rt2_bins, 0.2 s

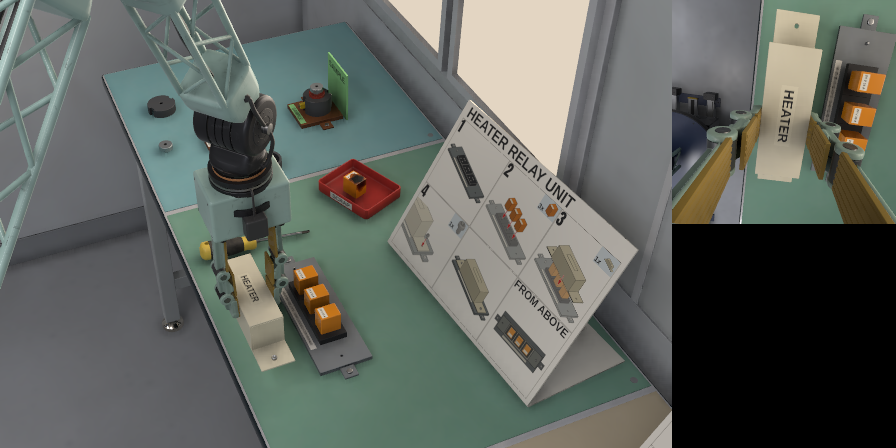R 471 -521 108, 1 -1 -100, 1 -100 1, 53. Base. Camera -566 -240 1206, 69 -28 -67, -38 -93 0

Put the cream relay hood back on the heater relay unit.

0 128 128 144 128 128 128 191 128 128 128
